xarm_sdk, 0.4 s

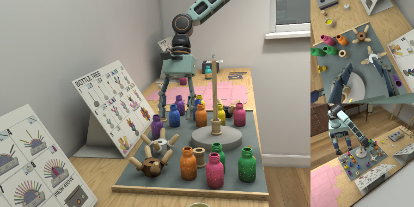R 553 397 143, -5 39 -92, 98 19 2, 75. Base. Camera 58 1218 458, 55 -79 -28, -83 -55 -8
arm.set_servo_cartesian([552.9, 396.6, 142.7, 178.5, -22.8, 101.7])
arm.set_gripper_position(462)
base.move(0.0, 0.0, 0.0)

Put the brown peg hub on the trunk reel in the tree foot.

arm.set_servo_cartesian([550.6, 506.1, 127.6, 179.6, -23.8, 93.4])
arm.set_gripper_position(459)
